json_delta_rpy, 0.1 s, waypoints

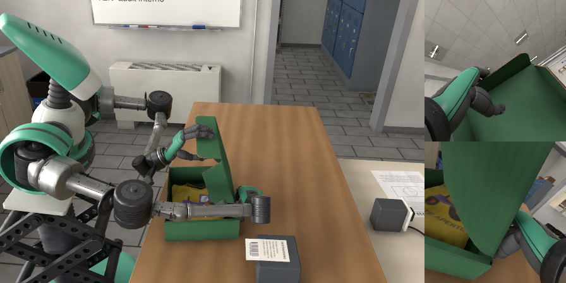R 631 -153 851, -11 37 -92, 8 93 36, 64, tips 15 7 125, 21 86 126, 4 86 125, -12 87 122, -28 89 109. L 530 -101 1058, 99 -3 -11, -11 1 -99, 59, tips 15 -12 124, 21 -86 126, 4 -86 126, -13 -86 122, -28 -89 109. Base. Camera 482 -1020 1597, 6 87 -49, 100 -6 1

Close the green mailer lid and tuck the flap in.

{"right": {"position": {"x": 0.7, "y": 0.1, "z": -1.3}, "rotation": {"roll": 0.3, "pitch": -0.2, "yaw": -0.8}, "thumb": {"thumb_x": -0.1, "thumb_y": -0.1, "thumb_z": -0.5}, "index": {"index_x": 0.0, "index_y": -0.3, "index_z": 0.0}, "middle": {"middle_x": 0.0, "middle_y": 0.2, "middle_z": 0.0}, "ring": {"ring_x": 0.0, "ring_y": 0.2, "ring_z": 0.0}, "little": {"little_x": 0.1, "little_y": -1.0, "little_z": 0.0}}, "left": {"position": {"x": -2.5, "y": -1.1, "z": -7.4}, "rotation": {"roll": -0.7, "pitch": 0.8, "yaw": 0.0}, "grip": 0.66, "thumb": {"thumb_x": 0.0, "thumb_y": 3.3, "thumb_z": 0.0}, "index": {"index_x": 0.0, "index_y": -1.4, "index_z": 0.1}, "middle": {"middle_x": 0.0, "middle_y": -1.3, "middle_z": -1.0}, "ring": {"ring_x": 0.0, "ring_y": -2.4, "ring_z": -1.0}, "little": {"little_x": 0.3, "little_y": -0.1, "little_z": 1.0}}, "base": {"forward": 0.4, "left": 0.1, "turn_left": 0.0}}
